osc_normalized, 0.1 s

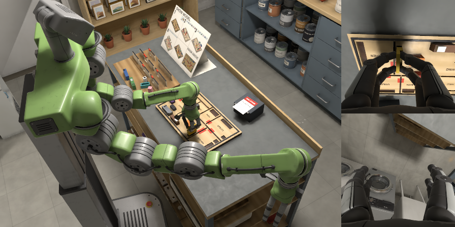R 624 -466 298, 0 0 -100, 76 64 0, 126, tips 18 -74 147, 18 74 147, -18 74 147, -18 -74 147. L 464 140 79, 0 0 -100, -33 94 0, 2, tips 18 9 146, 18 -10 146, -18 -10 146, -18 9 146. Base. Camera 244 -926 1353, 8 68 -73, 97 -21 -10

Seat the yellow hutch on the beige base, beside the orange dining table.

[0.000, 0.000, 0.000, 0.000, 0.000, 0.000, -1.00, 0.000, 0.000, 0.000, 0.000, 0.000, 0.000, 0.000, 0.000, 0.000, 0.000, 0.000, 0.000, -0.006, -0.003, -0.012, 0.000, 0.000, 0.000, 1.00, 0.000, 0.000, 0.000, 0.000, 0.000, 0.000, 0.000, 0.000, 0.000, 0.000, 0.000, 0.000, 0.000, 0.000, 0.000]
